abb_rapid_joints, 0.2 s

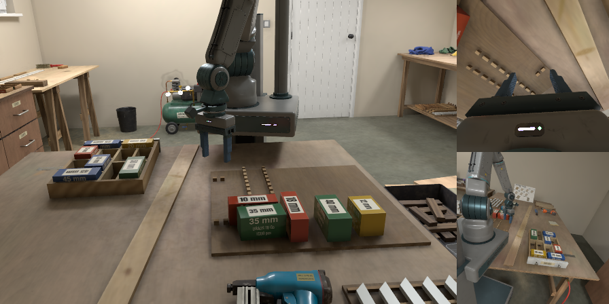R joints -30 34 -33 132 44 26 -14, 428 8 109, 0 0 -100, -43 -90 0, 70. Torso joints 587. Base. Camera 1426 271 485, -92 -21 -34, -21 98 -3
MoveAbsJ [-29.7,33.7,-32.7,131.8,43.6,25.5,-13.6], vmax, fine, tool0;
g_MoveTo 70.5;
Set_torso [587.4];
Set_base [0.0,0.0,0.0];

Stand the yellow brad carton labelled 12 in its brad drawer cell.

MoveAbsJ [-36.5,35.9,-32.5,126.8,41.3,28.2,-8.5], vmax, fine, tool0;
